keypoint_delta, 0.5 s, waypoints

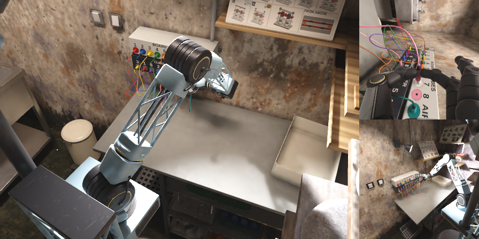R -19 887 1188, -80 13 59, -13 -99 3, 5, tips 0 -16 156, 30 96 176, 0 12 159, -30 96 175. Base. Camera 1239, -1 72 70, 100 2 0

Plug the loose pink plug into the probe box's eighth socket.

R515509542500494501501504501t500516491i500499501m500471480r500499501 B500500499
